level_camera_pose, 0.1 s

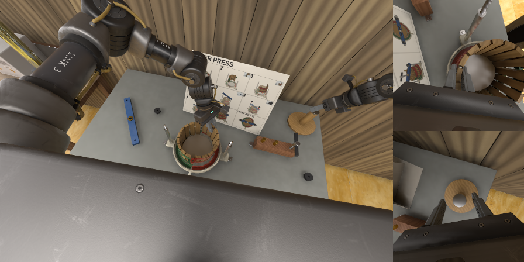R 580 587 422, -9 93 35, 97 0 24, 62. L 70 595 319, 26 93 -26, -72 1 -69, 12. Base. Camera 1498, 0 89 46, 100 0 0
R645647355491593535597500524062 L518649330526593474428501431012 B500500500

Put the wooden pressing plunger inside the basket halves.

L518648330530590469428500431000
